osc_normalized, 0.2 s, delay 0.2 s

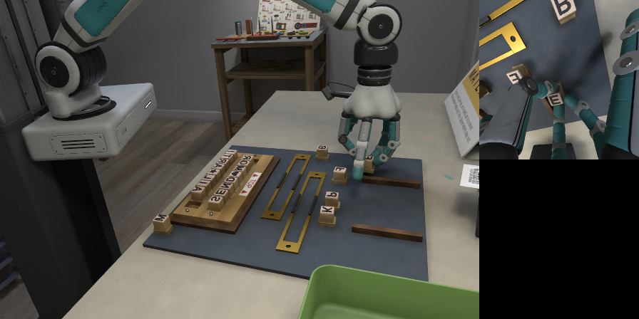R 690 -118 45, -3 -6 -100, 100 -6 -2, 20, tips 0 -18 147, 111 -36 131, 10 13 146, -11 15 147, -109 -35 133. Base. Camera 523 -822 408, -12 89 -45, 99 8 -10

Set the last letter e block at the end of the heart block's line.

[-0.150, 0.034, 0.090, -0.015, 0.024, 0.014, 0.78, 0.000, 0.000, 0.000, 0.000, 0.000, 0.000, 0.000, 0.000, 0.000, 0.000, 0.000, 0.000, 0.000, 0.000, 0.000, 0.000, 0.000, 0.000]
